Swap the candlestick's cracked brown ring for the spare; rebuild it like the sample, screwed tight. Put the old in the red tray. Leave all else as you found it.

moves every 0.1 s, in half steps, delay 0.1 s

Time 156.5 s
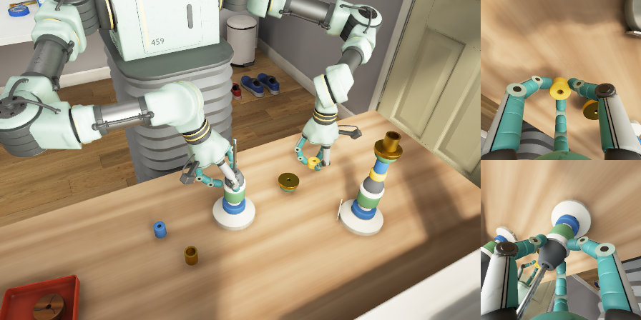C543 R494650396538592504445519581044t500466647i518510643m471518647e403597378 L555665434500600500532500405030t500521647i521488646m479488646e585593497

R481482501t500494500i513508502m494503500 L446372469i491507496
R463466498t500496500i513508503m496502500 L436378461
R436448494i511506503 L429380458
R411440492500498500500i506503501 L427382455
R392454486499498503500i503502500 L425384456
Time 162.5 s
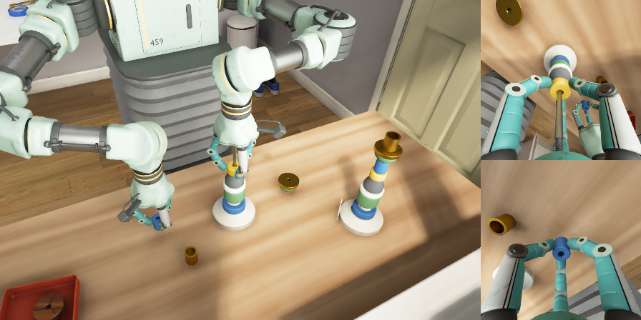C543 R455666380500600500441500581023t500482646i517510646m484510646e386593378 L499639396500600500534500406034t500523647i522487647m477487647e551581444

R517394508 L499476503t500513500i510494500m490494500
R522392512 L499450503t500520500i516491500m484491500
R526392514 L499416503t500525500i521488500m479488500
R529392514 L501388504500502500500t500519500e496434501
R532394515 L504370507
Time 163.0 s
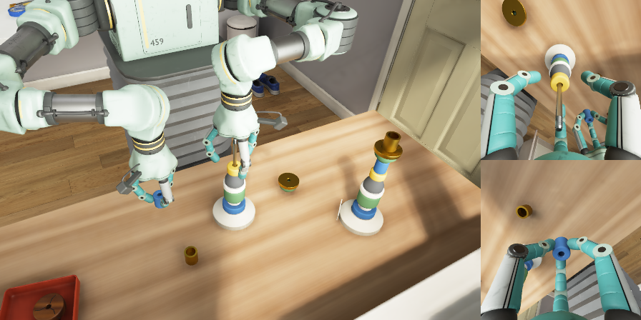C543 R458646381500600500441500581023t500482646i517510646m484510646e388582377 L499631396500600500534500406080t500548647i541476647m459476647e551577444

R533394514 L513368513
R533394514 L543394532m498499500
R534394516 L575430551
R535394517 L600466568
R538396518 L612494574
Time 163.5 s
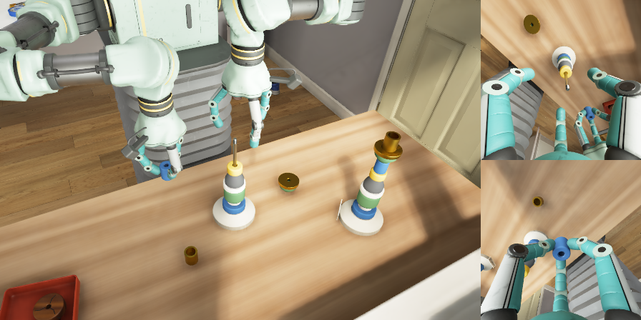C543 R465624383500600500441500581023t500482646i517510646m484510646e396567377 L508611401500600500533500406093t500555647i547473647m453472647e558562451

R545402521 L608528572
R554410524 L595560564
R567430528 L574594549
R580450533 L553614537
R591472536 L540628528
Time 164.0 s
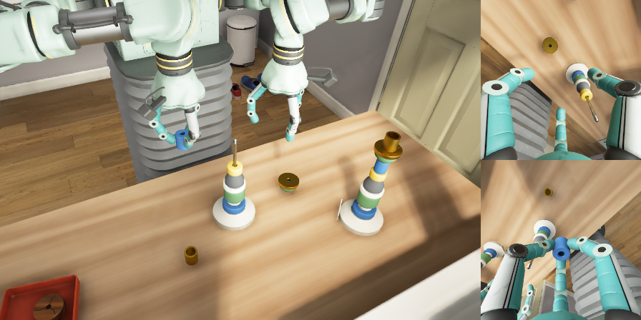C543 R475609387500600500441500581023t500482646i517510646m484510646e404558379 L525620412500600500533500406093t500555647i547473647m453472647e570567464

R595486538 L533632524
R592496537 L532636522
R587502536 L528634520
R574504532 L528634520
R561504527 L525628519
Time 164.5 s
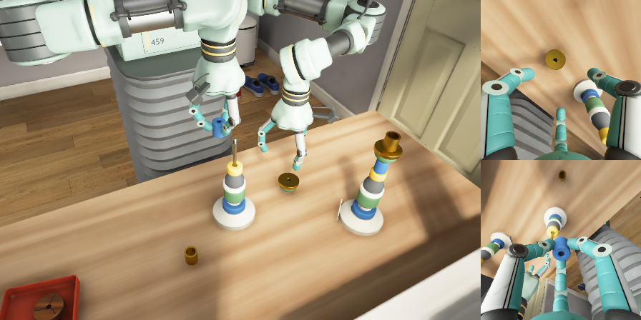C543 R493607394499600500441499581023t500482646i517510646m484510646e422555382 L531646416500600500533500406093t500555647i547473647m453472647e575583471

R540502517 L522612519
L517590515
L511558509
hold
hold
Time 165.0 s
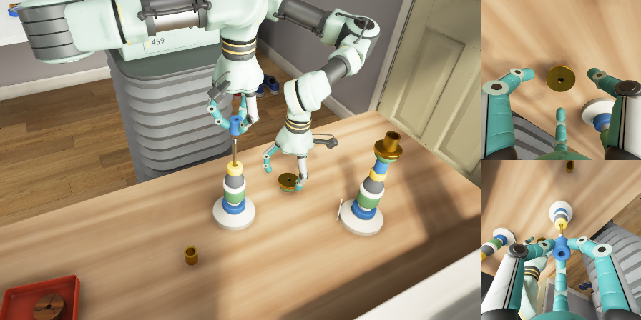C543 R499608397499600500441500581023t500482646i517510646m484510646e430555384 L536666419500600500533500406093t500555647i547473647m453472647e576596476

hold
hold
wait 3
R493498500 L494496499
hold
hold
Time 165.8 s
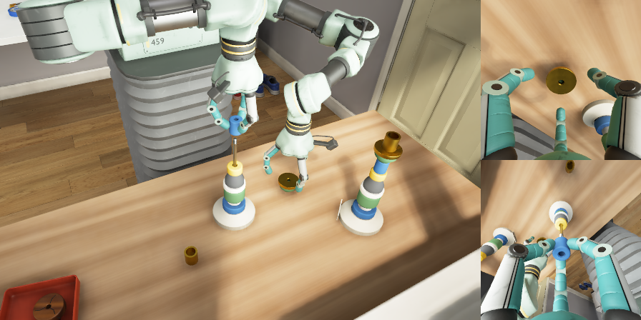C543 R499608396500600500441500581023t500482646i517510646m484510646e430555384 L536666419500600500533500406093t500555647i547473647m453472647e576596476

hold
hold
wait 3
R498504501 L498518501t500492500i493504500m507504500
R498512501 L498540501499500498500t500488500i490506500m510506500
R498518501 L499554503i490506500m510506500
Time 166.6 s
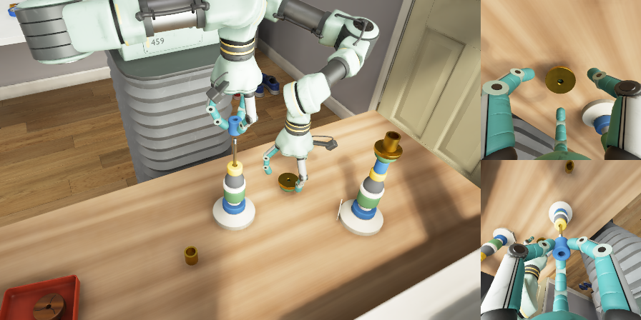C543 R499608396500600500441500581023t500482646i517510646m484510646e430555384 L536666419500600500533500406090t500553647i546473647m454473647e576597475

R497520499 L499554503t500488500i490506500m510506500
R496520501 L498536501t500488500i489506500m511506500
R496524501 L497520502t500487500i489506500m511506500
R497534502 Lt500487500i489506500m511507500
R497546502 Lt500496499i497502499m503502499
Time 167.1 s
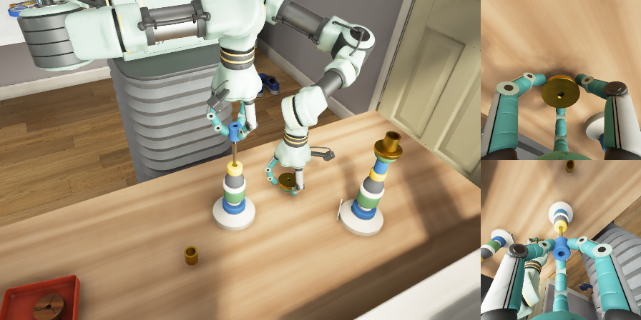C543 R499613396500600500441500581023t500482646i517510646m484510646e430558383 L536676419500600499533499406051t500533647i529483647m470483647e575602476

R497556502 Lt500496497i495503497m505503497
R497564502 L498498501t500494497i491506496m509505496
R498568501 Li492505497
R497568502
R497556502 Lm507504497
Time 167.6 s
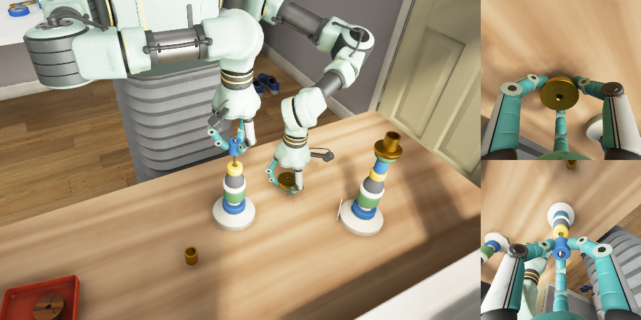C543 R499623396500600500441500581023t500482646i517510646m484510646e430565382 L536676419500600499533499406042t500529646i526485646m475485646e575602476

R497540502
R498522501
hold
hold
hold
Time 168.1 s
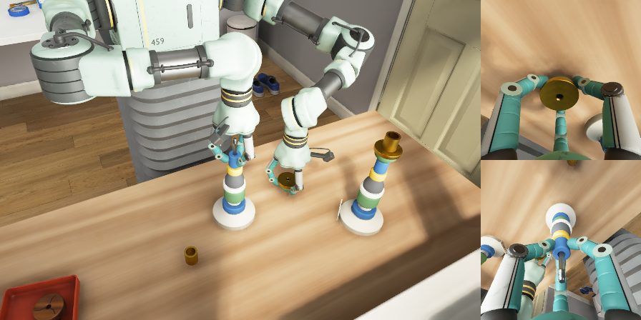C543 R499632396500600500441500581023t500482646i517510646m484510646e430571381 L536676419500600499533499406042t500529646i526485646m475485646e575602476

hold
R496498501500498500500t500503498i495497498m505498498 L498480501
Rt500501500i499500500m501500500 L498462501
Rt500499500i501501500m499501500 L496438501
R497498502499498498500t500497500i502502500m498501500 L496420501
Rt500496500i503502500m497502500 L493406500
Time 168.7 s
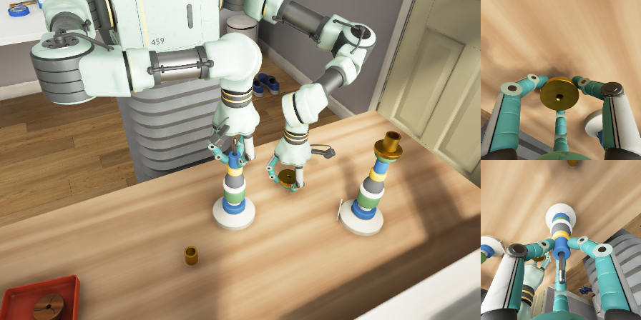C543 R499632396500600500440500580025t500481646i518511647m483510646e430571381 L536672419500600499533499406042t500529646i526485646m475485646e576600476

R497494502t500492500i507504500m493504500 L491396497
R497474502500500500500t500484500i514508500m486508500 L487392494
R498446501t500484500i514508500m485508500 L484392494
R498410501t500489500 L478392493
R494386499t500495500 L476390492
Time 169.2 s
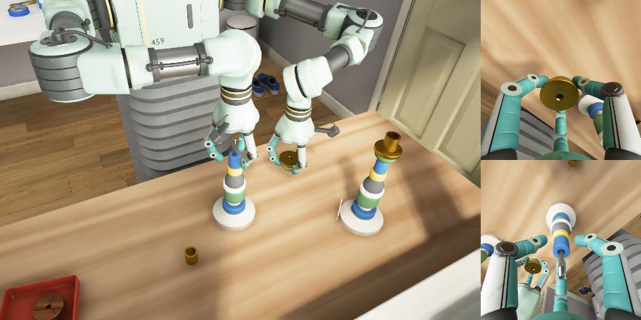C543 R499628396500600500440500580059t500462646i533519647m468518647e430567382 L534652418500600499533499406042t500529646i526485646m475485646e577586473

R481388479500488500500 L475390488
R463408455500474500500 L473392489e484444472
R448442433500462500500e448464494 L474392486
R440470420500456500500 L474392486
R437492420500452500500 L471394486
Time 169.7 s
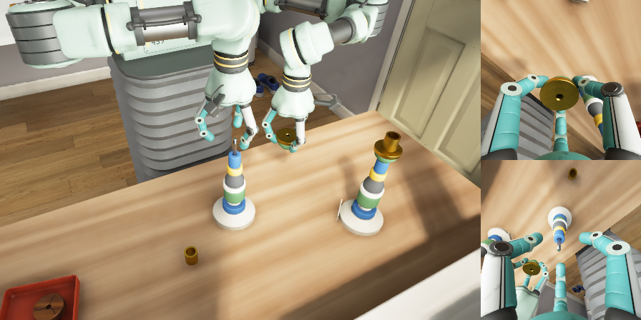C543 R494610389500600500430500571066t500459646i535521647m465520646e423556382 L530631415500600499533499406042t500529646i526485646m475485646e574575469

R441506422500452500500 L469394487
R446520430500450500500 L462400482
R453534440500450500500 L453408476
R461554452500450500500 L438428469
R468568459500450500500 L427450460
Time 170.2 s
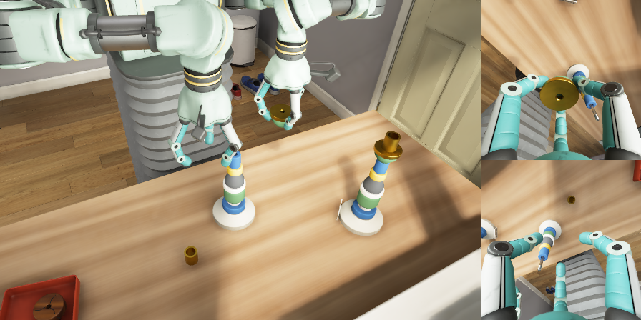C543 R485613376500600500412500548066t500459646i535521647m465520646e414556380 L524614412500600499533499406042t500529646i526485646m475485646e570565465

R474584469500450500500 L416470453
R479594476500450500500 L412486451
R482600481499450498500 L413494452500502500500
R483600482499450498500 L420500455
R484600484499450498500 L428502461
